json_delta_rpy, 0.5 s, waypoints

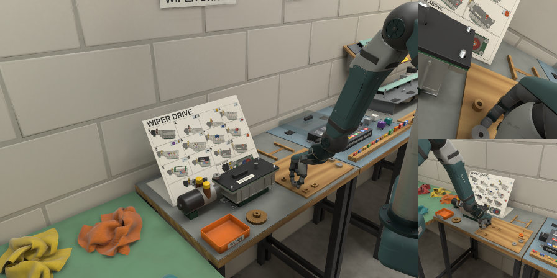R 312 489 875, -12 10 -99, 66 75 0, 13, tips 15 27 124, 15 66 126, 7 44 74. Base. Camera -611 208 1472, 75 52 -41, 56 -83 -4

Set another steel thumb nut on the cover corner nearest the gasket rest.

{"arm": {"position": {"x": 0.1, "y": 0.2, "z": 24.6}, "grip": 0.00, "thumb": {"thumb_x": 1.9, "thumb_y": 13.4, "thumb_z": -3.1}, "index": {"index_x": 2.2, "index_y": -13.3, "index_z": -3.4}, "middle": {"middle_x": 0.1, "middle_y": 0.1, "middle_z": -5.3}}}
